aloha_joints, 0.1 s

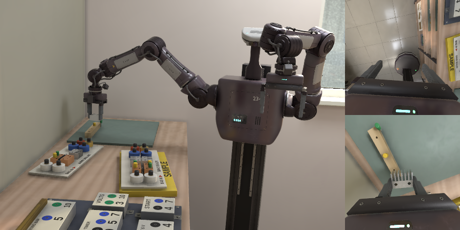R joints -11 136 -98 75 31 58 -65, 71 -765 109, 0 1 -100, 7 100 1, 51. L joints 156 5 -143 76 -84 72 130, 493 137 318, 0 0 -100, 0 -100 0, 110. Torso joints 613. Base. Camera 1749 155 560, -93 -29 -22, -30 95 5
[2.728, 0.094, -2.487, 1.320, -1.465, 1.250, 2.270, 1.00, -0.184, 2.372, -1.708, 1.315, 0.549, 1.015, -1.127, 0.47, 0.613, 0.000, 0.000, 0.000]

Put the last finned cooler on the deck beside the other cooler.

[2.728, 0.095, -2.487, 1.321, -1.465, 1.250, 2.270, 1.00, -0.255, 2.390, -1.649, 1.328, 0.593, 1.001, -1.205, 0.38, 0.613, 0.000, 0.000, 0.000]
